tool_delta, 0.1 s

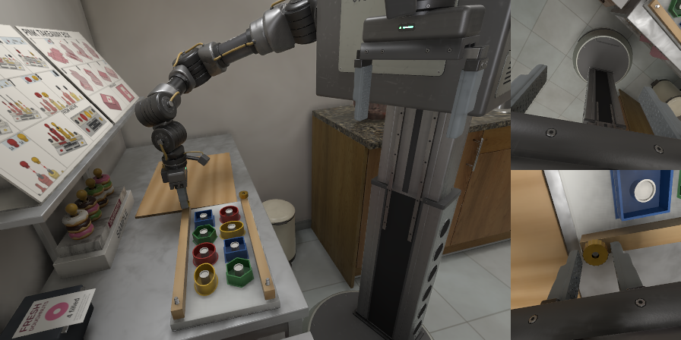R -255 434 714, 0 100 0, 22 0 -98, 36. L 184 111 350, 0 100 0, -61 0 79, 110. Base. Camera 506, -4 44 90, 100 8 0

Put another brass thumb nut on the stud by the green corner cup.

R497482486500502492500 L500500500 B500500500
